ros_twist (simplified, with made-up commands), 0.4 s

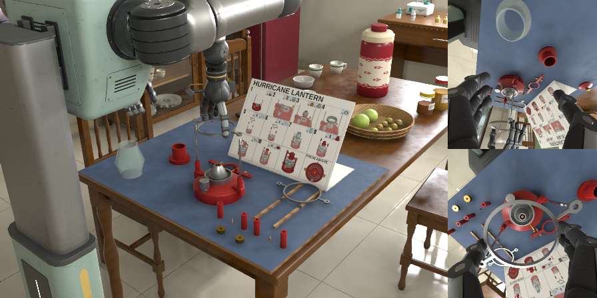R 475 -12 252, 0 0 -100, 50 87 0, 115, tips 0 -68 146, 23 63 147, 0 65 146, -23 87 141. L 429 270 268, 13 -35 -93, 94 34 0, 104, tips 0 62 145, 23 -60 146, 0 -60 146, -23 -60 146. Base. Camera -575 -951 863, 68 59 -44, 65 -76 -3

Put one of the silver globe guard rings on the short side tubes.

right_twist: {linear: {x: 0.001, y: 0.002, z: -0.024}, angular: {x: 0.00, y: 0.02, z: -0.01}}
right_gripper: {position: 0.100}
right_thumb: {thumb_x: 0.000, thumb_y: 0.000, thumb_z: 0.000}
right_index: {index_x: 0.000, index_y: 0.000, index_z: 0.000}
right_middle: {middle_x: 0.000, middle_y: 0.000, middle_z: 0.000}
right_ring: {ring_x: 0.000, ring_y: 0.000, ring_z: 0.000}
left_twist: {linear: {x: 0.000, y: 0.000, z: 0.000}, angular: {x: 0.00, y: 0.00, z: 0.00}}
left_gripper: {position: 0.104}
left_thumb: {thumb_x: 0.000, thumb_y: 0.000, thumb_z: 0.000}
left_index: {index_x: 0.000, index_y: 0.000, index_z: 0.000}
left_middle: {middle_x: 0.000, middle_y: 0.000, middle_z: 0.000}
left_ring: {ring_x: 0.000, ring_y: 0.000, ring_z: 0.000}
cmd_vel: {linear: {x: 0.000, y: 0.000}, angular: {z: 0.000}}
